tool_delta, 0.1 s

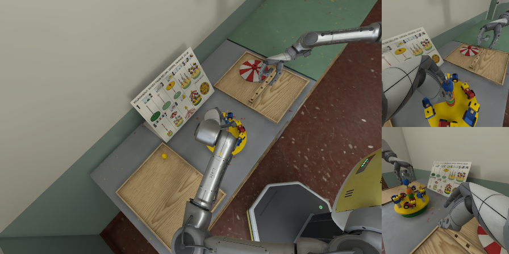R 264 840 652, -31 75 -58, -95 -18 27, 21, tips 14 24 134, 17 77 135, 7 47 80, -11 43 71. L 47 818 426, 43 90 11, 27 -2 -96, 17, tips 14 -26 134, 16 -68 135, 7 -49 68, -12 -47 60. Base. Camera 1013, -11 89 45, 99 13 0

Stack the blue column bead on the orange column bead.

R500500500500500500501t500500500i500500500m500500500r500500499 L491500519500500500485t499485496i502514496m500500500r500501500 B500500500
